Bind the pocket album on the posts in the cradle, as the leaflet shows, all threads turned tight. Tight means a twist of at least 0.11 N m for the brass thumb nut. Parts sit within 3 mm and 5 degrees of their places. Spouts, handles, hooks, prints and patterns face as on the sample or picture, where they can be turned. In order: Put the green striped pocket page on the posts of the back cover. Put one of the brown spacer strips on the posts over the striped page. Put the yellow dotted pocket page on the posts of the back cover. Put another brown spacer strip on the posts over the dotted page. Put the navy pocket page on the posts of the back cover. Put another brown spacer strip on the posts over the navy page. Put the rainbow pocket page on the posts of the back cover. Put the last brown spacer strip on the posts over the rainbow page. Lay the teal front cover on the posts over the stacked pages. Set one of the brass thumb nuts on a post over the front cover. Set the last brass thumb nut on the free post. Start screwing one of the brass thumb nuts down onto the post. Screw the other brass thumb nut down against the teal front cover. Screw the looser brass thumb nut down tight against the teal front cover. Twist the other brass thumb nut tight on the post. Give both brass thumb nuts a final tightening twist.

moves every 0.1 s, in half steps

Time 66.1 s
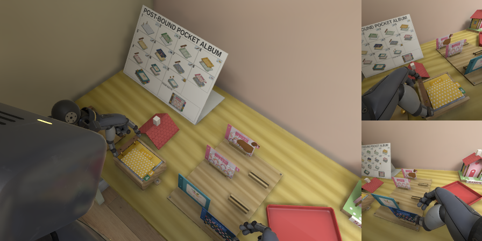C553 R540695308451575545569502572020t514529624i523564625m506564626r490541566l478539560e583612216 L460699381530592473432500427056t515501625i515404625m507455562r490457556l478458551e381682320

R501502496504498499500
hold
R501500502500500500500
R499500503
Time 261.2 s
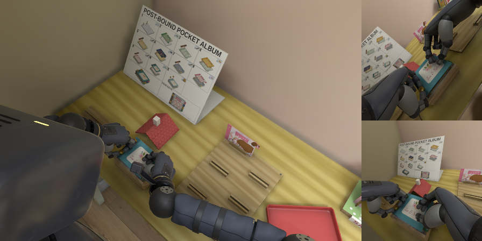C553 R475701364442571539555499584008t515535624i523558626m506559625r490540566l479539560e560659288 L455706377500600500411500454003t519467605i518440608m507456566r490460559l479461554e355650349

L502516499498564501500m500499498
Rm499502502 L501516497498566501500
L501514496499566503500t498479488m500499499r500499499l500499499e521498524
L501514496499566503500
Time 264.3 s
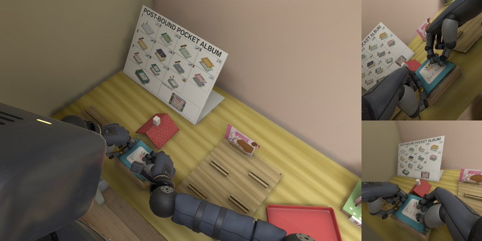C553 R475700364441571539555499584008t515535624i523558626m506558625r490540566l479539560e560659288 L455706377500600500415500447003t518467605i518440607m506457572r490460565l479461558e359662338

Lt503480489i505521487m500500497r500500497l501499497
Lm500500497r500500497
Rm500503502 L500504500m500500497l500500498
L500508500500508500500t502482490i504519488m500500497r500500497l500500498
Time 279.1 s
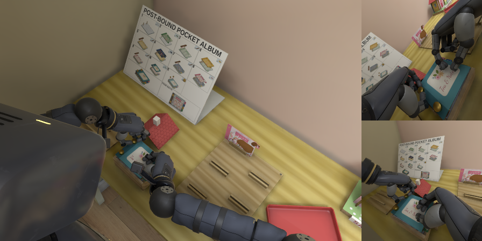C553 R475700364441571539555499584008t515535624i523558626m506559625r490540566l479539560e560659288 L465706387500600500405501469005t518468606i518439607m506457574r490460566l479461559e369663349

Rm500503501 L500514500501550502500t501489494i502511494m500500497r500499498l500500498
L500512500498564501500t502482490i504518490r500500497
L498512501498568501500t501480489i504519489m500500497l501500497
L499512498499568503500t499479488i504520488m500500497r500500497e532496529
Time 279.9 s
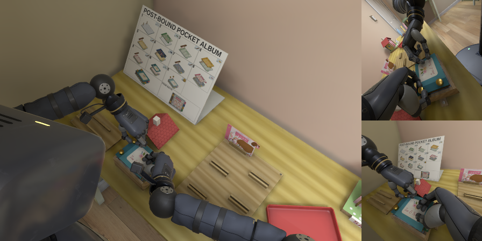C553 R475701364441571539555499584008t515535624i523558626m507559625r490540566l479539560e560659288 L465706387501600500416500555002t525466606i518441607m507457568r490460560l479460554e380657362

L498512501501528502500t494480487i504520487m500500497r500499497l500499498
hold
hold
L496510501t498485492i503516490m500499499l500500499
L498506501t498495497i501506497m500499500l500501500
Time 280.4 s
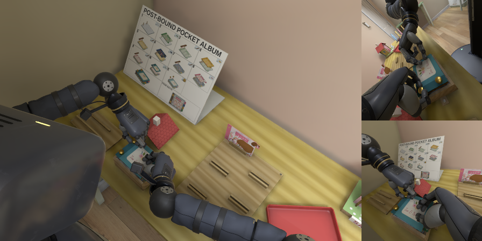C553 R475701364441571539555499583008t515535624i523558626m507559625r490540566l479539560e560659288 L465706386501600501423500564001t525465606i519441607m507456565r490459558l479459552e383657364

L498502501t500501500i500499500m500500501r500500501l500500501
L496498501498494501500t499503500i499498500
Rm499502502 L497498503500460500500t500505501i499496500
L499500503500424500500t500505501i499496500
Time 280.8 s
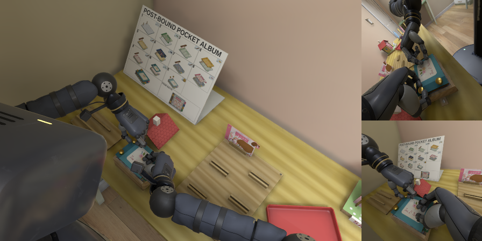C553 R475701364441571539555499584008t515535624i523558626m507558625r490540566l479539560e560659288 L465706386500600500420500560003t525467606i518440608m507456565r490459559l478459553e380657362

L498500501500408500500t496505501i499493500m500500504r500500502l500500502
Rm500503502 L498500501500406500500t494504500i499495500m500500506r500502503
L500500500500404500500t494502500m500500506r500502503
L500500500500410500500t496501500m500500505r500501503l500500502e481530454
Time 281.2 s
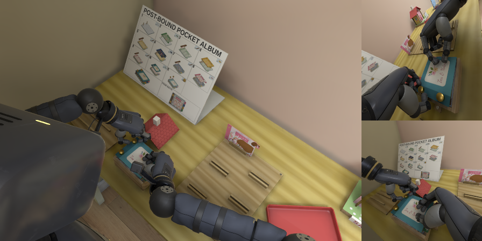C553 R475700364442571539555499584008t515535624i523558626m506558625r490540566l479539560e561659288 L465706387499600500401499487012t520473606i517433608m507457571r491461561l478459555e369659353

L500498500501444497500
L500500500500478500500t498501500r500500502
Rm500503501 L501502502r500499503l501501503
L501502502500500500500m500500501
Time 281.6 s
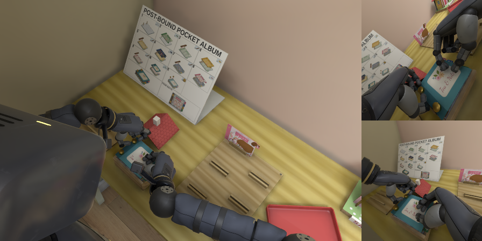C553 R475700364441571539555499584008t515535624i523558626m506558625r490540566l479539560e561659288 L465706386500600500407500462013t518473606i517433608m507457574r491461564l478460557e368662349

L501502502
hold
Lt500496500i500504500
Lt500495500i500505500
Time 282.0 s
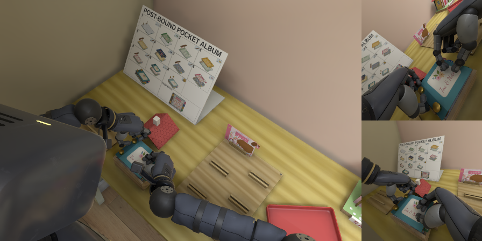C553 R475701364441571539555499584008t515535624i523558626m506558625r490540566l479539560e560659288 L465706387500600500407500463013t517473606i517433608m507457574r491460566l479460559e368662349

L501502502
Rm499503502 Li500505500
L500502500i500505500
Lt500499500i500505500
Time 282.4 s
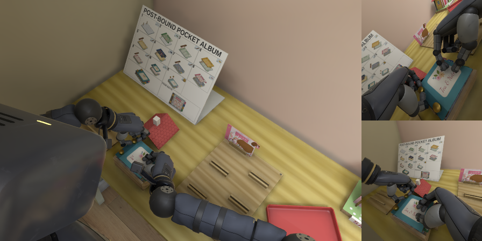C553 R475700364441571539555499584008t515535624i523558626m506559625r490540566l479539560e560659288 L465706387500600500407500463005t517468607i518439608m507457574r491460566l479460559e368662349

Lt500502499i500501499
Rm500503502 Lt501493496i502508495m500500498r499500499l500500499
Lt502484491i503515490m500500497r500500497l500500497
Lt503482491i504517489m500500497
Lt501485492m500500497r500500497
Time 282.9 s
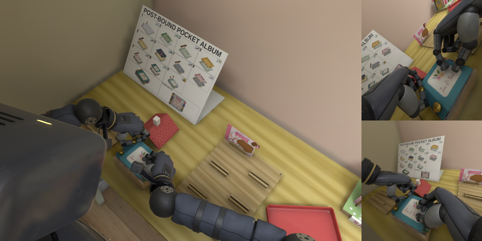C553 R475701364441571539555499584008t515535624i523558626m506558625r490540566l479539560e560659288 L465706387500600500407500463003t518466605i519440607m507457571r491460563l479460556e368662349

Lt501485492m500500497r500500497l501499498
L500504500500502500500t503484491i504518488m500500497l501499498
L499508503500508500500t503482490i504519487m500500497r500500497l500499498
L499512503500516500500t503482489i505520486m500500497r500500497l500500498
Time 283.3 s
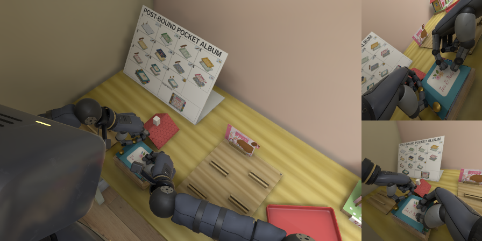C553 R475700364441571539555499584008t515535624i523558626m506559625r490540566l479539560e560659288 L465706387501600501406501467003t518466605i518440607m507457568r490460560l479459554e368662349

Rm500503502 L500514500499532503500m500500497l500500498
L500514500499550503500m500500497r500499498l500499498
L500514500498558501500
L501514497498558501500
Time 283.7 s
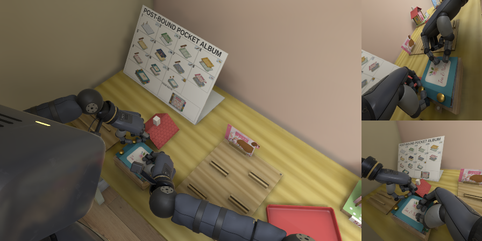C553 R475700364442571539555499584008t515535624i523558626m506559625r490540566l479539560e560659288 L465706387500600501400500501003t522466605i518440607m507457564r491459558l479458552e369658355

L501514497498558501500t498482490m500499498r499499499l500500499
L501514496498560501500
L501514496498560501500
L499514498499556503500t495482490m500499500r500499499
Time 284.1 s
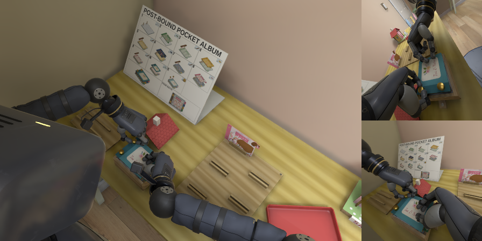C553 R475700364442571540555499583008t515535624i523558626m506559626r490540566l479539560e560659288 L465706387500600500409500542002t524466605i518441607m507456563r490459557l478459551e375656360

L499512498501536502500
Rm500502501 L499512503500514500500
hold
hold
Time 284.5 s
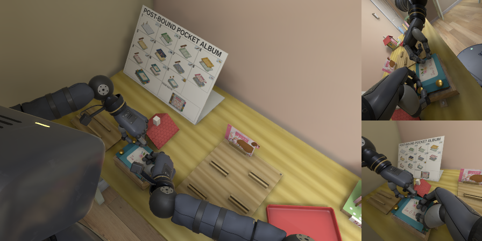C553 R475700364442571540555499583008t515535624i523558626m507559626r490540566l479539560e560659288 L465706386501600500414501551002t524465605i518441607m507455563r490458556l478459551e379656362

L499508503t495487493i503515491r500499499
L499504503t498496498i501506497r500499500
Rm500501501 L499502503t500501500i500499500r500501500
L499498503501496502500t500503501i499498500r500501500
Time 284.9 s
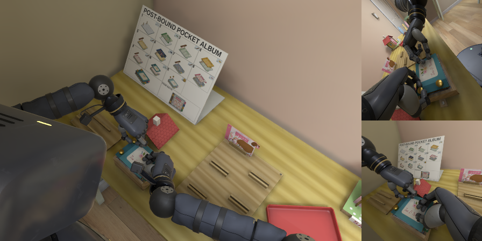C553 R475701364441571539555499584008t515535624i523558626m507558625r490540566l479539560e560659288 L465706386500600500414500551003t524466605i518440607m507455563r490458556l478459551e378656362

L499498503501466502500t500504501i499496500
Rm499502502 L499498503500436500500t500505500i500496500
L498500501500422500500t497506501i499495500m500501505r500501502l500500503
L499500498500418500500t495504501m500500506r500501506l500501503
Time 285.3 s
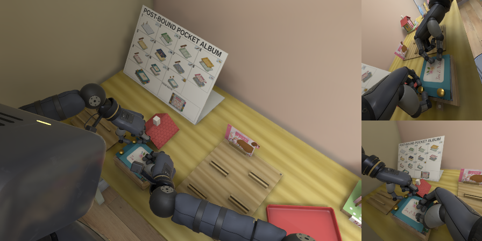C553 R475700364441571539555499584008t515535624i523558626m506558625r490540566l479539560e561659288 L465706387499600500400499507011t523472606i518435607m507456565r490459557l478459552e371656358

L500500500499418498500t495502501m500500506r500501505l501502506
L500500500499424498500t496500500m500500506e487526458
L501500502500452500500r500500502l500500503
Rm500503501 L500500500500482500500m500501504r500500502l500500502
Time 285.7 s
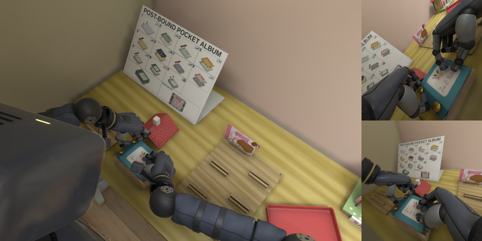C553 R475700364441571539555499584008t515535624i523558626m506558626r490540566l479539560e560659288 L465706387500600500407500464013t518473606i517434607m507456572r490460562l479460557e368660350

Lr500500502l500500502
Lr500500502
Lt499496500i500504500r500500503
L501502502501500502500t500495500
L501502504i501504500
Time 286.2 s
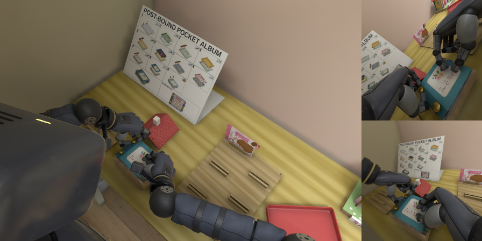C553 R475701364441571539555499584008t515535624i523558626m506558625r490540566l479539560e560659288 L465706387500600500407500463008t517470606i518436607m507456574r490460566l479460559e368661350

L501504504i500504500
Li501504500
Rm500503502 L500508500500508500500t499503500i500504500
L500512500500518500500t500498499i501503499
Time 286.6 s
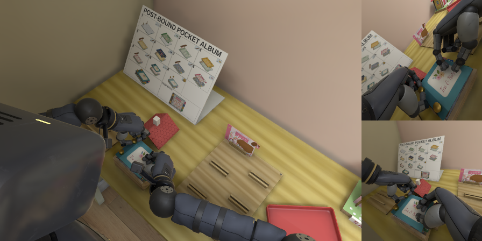C553 R475701364441571539555499584008t515535624i523558626m506559625r490540566l479539560e560659288 L465706387500600500406500465005t518469606i518440607m507456574r490460566l479460559e368661351

L500514500500538500500t501489495i502510495m500500498r500500497l500500498
L497512499499556503500t502480490i503516491m500500497
L498512501499564503500t502479489i503517490l501500497
Rm500502502 L499512498498566501500t501478487i504519488m500500497r500500497
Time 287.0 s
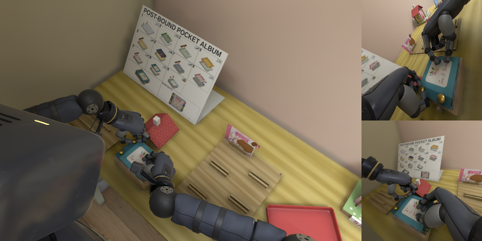C553 R475701364441571539555499583008t515535624i523558626m506559625r490540566l479539560e560659288 L465706387500600501400500500004t521468606i519440607m507456571r490460563l479460557e370656356

L499512496498568501500i504520488m500500497l501499498
L499512496499568503500m500500497r500500497l500500498
L499512496499568503500t496479487m500500497r500500497l500500498
L498512494498564501500
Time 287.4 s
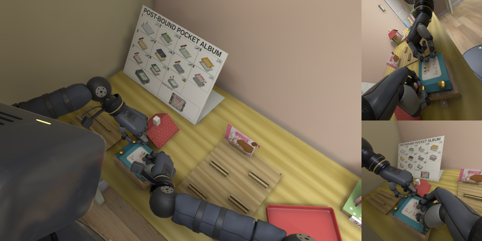C553 R475701364441571539555499583008t515535624i523558626m507558625r490540566l479539560e560659288 L466706388500600501409500541002t524466606i518440607m507456568r490460561l479460555e378655363

L498512494498542501500m500500497r500499497l500499498
Rm499503501
Lt495480487i504520487m500500497l500499498
L497512497501502502500m500499498r499499498
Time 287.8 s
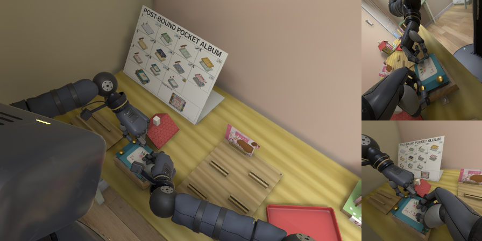C553 R475700364441571539555499584008t515535624i523558626m506559625r490540566l479539560e560659288 L466706387501600500421500561002t524466606i518440607m507456565r491459558l479459552e381655365

hold
hold
L497510497t497489494i502511494
Rm500502502 L497506497t501500500i500501500m500501500r501500501
L497502497t500502500i500499500
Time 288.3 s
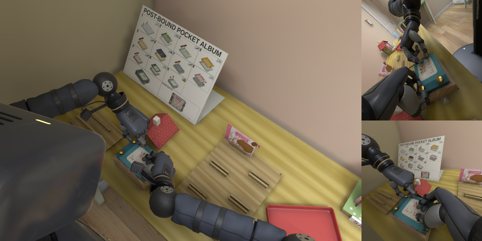C553 R475701364441571539555499584008t515535624i523558626m506558625r490540566l479539560e560659288 L466706387501600501421500561003t524466606i518440607m507455563r490458556l478459552e381655365

L497498497501496502500t501503501i500497500
Rm500503502 L497498499500462500500t500504500i500496500
L498500501500426500500t498505500i499494500m500500503r499501502l500501502
L498500501500410500500t496504500m500500506l501502503
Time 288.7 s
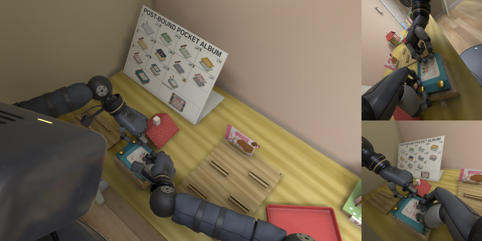C553 R475701364441571539555499584008t515535624i523558626m506558625r490540566l479539560e560659288 L465706387500600501411499545008t524470606i518437607m507456563r491458557l478459552e375655361

L498500501500408500500t495502500m500500506r499501506l500501505
L500500500500408500500t496501500m499500506
L500500500499414498500t497500500m499500505r500501503l500500502e481528458
Rm500503502 L501500502501444497500r500500502l500500502
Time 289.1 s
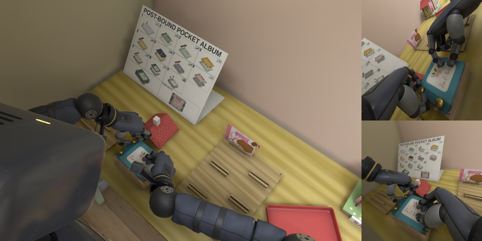C553 R475701364441571539555499584008t515535624i523558626m506558625r490540566l479539560e560659288 L465706387499600500404499471013t519473606i517433608m506457572r490460563l478460557e367658353

L501500502t499500500m500500502r500500502
Lm500500501r500500502
Lr500500502l501500501
Lm500500501l501500501
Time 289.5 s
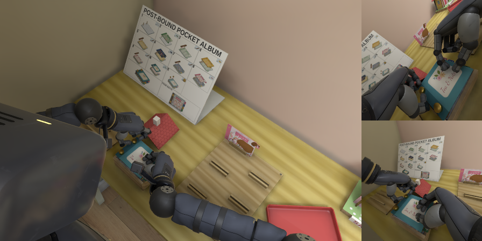C553 R475700364441571539555499584008t515535624i523558626m506558625r490540566l479539560e560659288 L465706387500600501407500463013t518473606i517433608m506457574r490460565l478461558e367659352

hold
L500502500l500500501
L500504500
hold
hold
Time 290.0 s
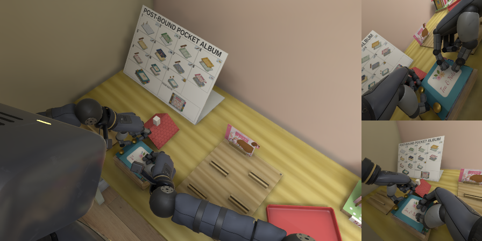C553 R475700364441571539555499584008t515535624i523558626m506558625r490540566l479539560e560659288 L465706387500600501407500463013t518473606i517433608m506457574r490460566l478461559e367659352

Rm499504501
Li500501500
L500500500498500501500t500495500i501505500
hold
Rm500503502 L500500500i501505500
Li500505500
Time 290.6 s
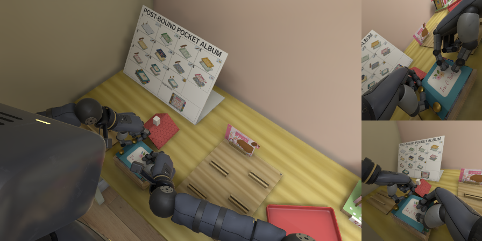C553 R475701364441571539555499584008t515535624i523558626m506559625r490540566l479539560e560659288 L465706387499600500407499463007t518469606i518437608m506457574r490460566l478461559e367659352

L500504500499504498500i500505500
L500510500499510498500t500499500i499500500
L500512500498522501500t500495497i501507497m500500499r500500499l501500499
Rm500503502 L500512500499540503500t501486492i503514492m500500497r500500497l501500497
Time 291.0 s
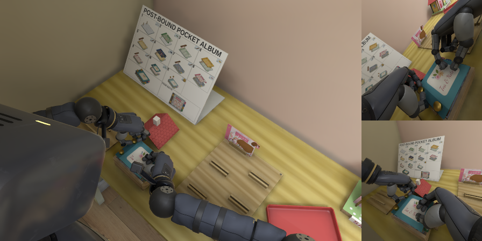C553 R475701364441571539555499584008t515535624i523558626m506559625r490540566l479539560e560659288 L465706387501600500404500471004t518468606i518440607m506457574r490460566l479461559e367658353

L500510500501552502500t502480488i504519488
Rm500502502 L499510498498554501500m500500497r500500497
L499510498498556501500t500479488i503520488m500500497r500500497l500500498
L499510498499556503500m500500497l501500498
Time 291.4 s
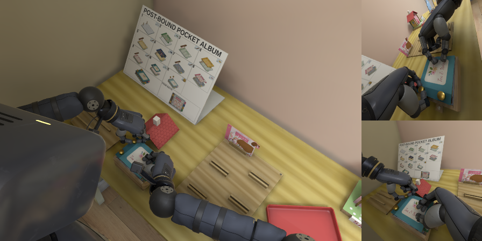C553 R475701364441571539555499584008t515535624i523558626m506559625r490540566l479539560e560659288 L465706387500600500400500508003t522467606i518440607m506457570r490460562l479460556e370655358

L499510496499556503500m500500497r500500497l501499498
L499512496498558501500m500500497r500500497l500499498
L499512496500546500500
L499512496501524502500t495480487m500500497r500499497l500500498
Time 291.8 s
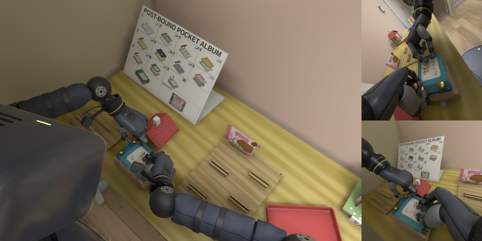C553 R475701364441571539555499584008t515535624i523558626m506558625r490540566l479539560e560659288 L465706387500600500409501542002t524466606i518440607m506457567r490460559l479460554e376654363

hold
Li504521486m500499498l500499498
hold
Lt494480487m500499499r500499499
hold
L497510499t497489494i502512494
L497508499t501500500i500501500r500501501
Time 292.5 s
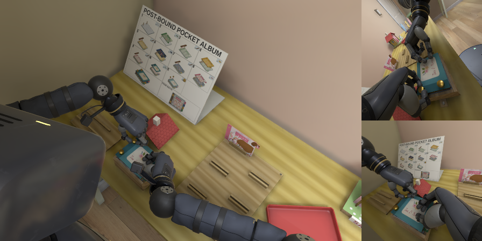C553 R475700364441571539555499584008t515535624i523558626m506558625r490540566l479539560e560659288 L465706387500600500412500547003t524466606i519440608m506456563r490458556l478459551e377654363

L497504499t500502500i499499500
L497500499t500504501i499497500
L497498499500484500500t500505500i500496500
L500498500500452500500t498505500i500494500m500501503r500500502l500501501
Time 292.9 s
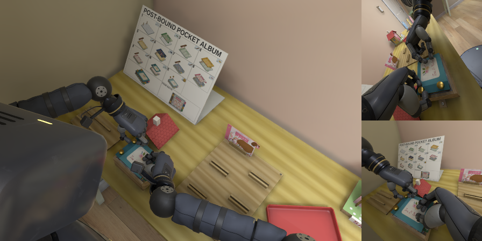C553 R475701364441571539555499584008t515535624i523558626m506558625r490540566l479539560e560659288 L465706387500600500410500543007t525469606i518438608m506456563r490460557l478458551e376654363

L498500501500430500500t496504500m500500506r500500504l501503503
L498500501500424500500t494502500i499497500m500501507r500501504l501502505
L500500500500422500500m500500506r500500506l500501504
L500500500500422500500t497500500m500500505l500500503
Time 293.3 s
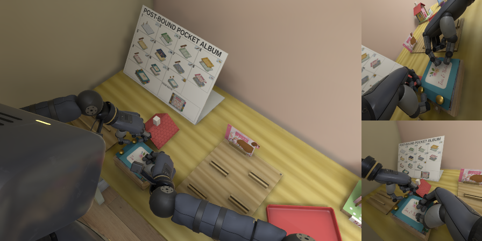C553 R475701364441571539555499584008t515535624i523558626m506558625r490540566l479539560e560659288 L465706386499600500402499482012t519473606i517433608m506457571r491460563l478461556e368655357

L501500502499440498500t498500500
L501500502499470498500m500500502r500500502l500500502
hold
L501500502l500500502
hold
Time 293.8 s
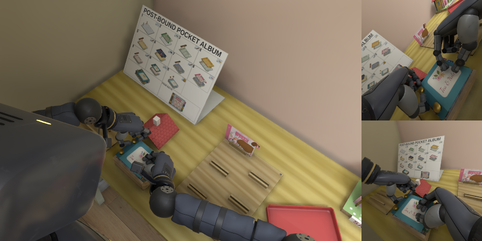C553 R475701364441571539555499584008t515535624i523558626m506558625r490540566l479539560e560659288 L465706387500600499407500463012t517472606i517433608m506457574r491460566l478461559e366657353

hold
Lt500496500i500504500
Lt500495500i501505500
L501502502
Li501505500
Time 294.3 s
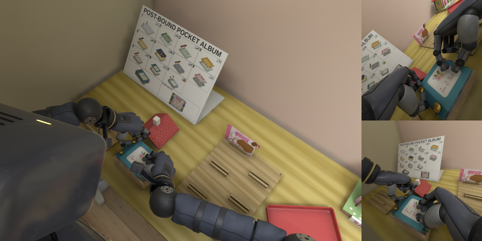C553 R475700364441571539555499584008t515535624i523558626m506558625r490540566l479539560e560659288 L465706387500600499407500463006t517469606i518437608m506457574r491460566l478461559e367657353

L500502500t500500501i500505500
Rm500504502 Lt500504500i500505500
Lt500498498i500503498
Lt501489494i502511493m500500498r499500498l501500498
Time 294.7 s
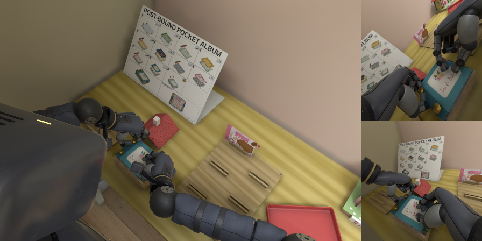C553 R475701364441571539555499584008t515535624i523558626m506558625r490540566l479539560e560659288 L465706387500600499407500463005t517469606i518440608m506457574r491460566l478461559e367657353

Lt502480490i504517488m500500497r500500497
Lt503480489i505519486m500500497l501499497
Lt503479489i505521486m500500497r500500497
Lt503479488m500500497r500500497l501500498
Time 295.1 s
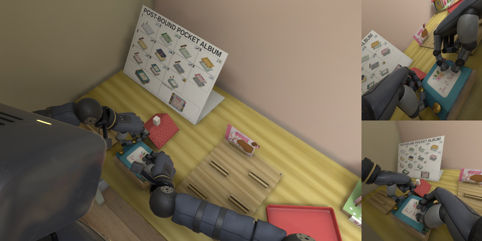C553 R475701364441571539555499584008t515535624i523558626m506558625r490540566l479539560e560659288 L465706387500600499407500463003t517467606i518440608m506457570r490460563l479460556e367657353

L499504503i505522485m500500497l500500498
L499510503500506500500m500500497r500500497l500500498
L499514503501516502500
Rm499503501 L500516500501532502500m500500497r500500497l500499498
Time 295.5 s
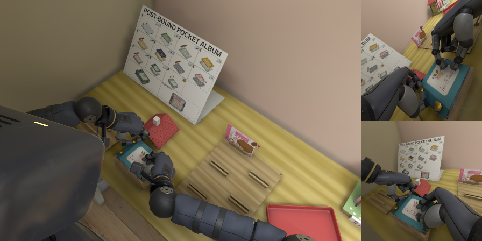C553 R475700364442571539555499584009t515535624i523558626m507559626r490540566l479539560e560659288 L465706387500600500404500471003t519467606i518440608m506457567r491460559l479460554e367656354

L500516500499548503500
L500514500498556501500
L499514498498556501500m500499498r499499499l500499498
Rm500502502 L501514497498558501500
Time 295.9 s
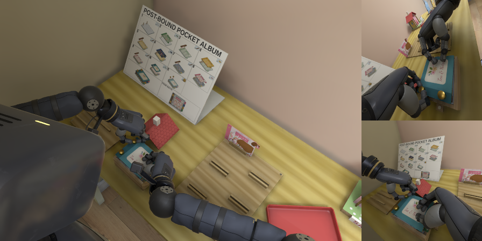C553 R475701364441571539555499584008t515535624i523558626m506559625r490540566l479539560e560659288 L465706387500600501401500510003t523466605i518440608m506456564r490460557l478459552e369653359

L501514497499558503500
L499514496499558503500t496480489m500499499r500499499
L499514496498556501500
L499514498498536501500
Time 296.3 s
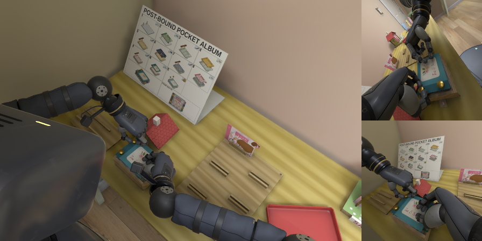C553 R475700364441571540555499584008t515535624i523558626m506559625r490540566l479539560e560659288 L465706387500600500412500548003t524466605i518441608m506455563r490459557l478458551e376653364

Li505522484r500498499
hold
hold
Rm500501501
Lt494481489
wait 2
L498510501t497490495i502512493
L498506501t501500500i500501500
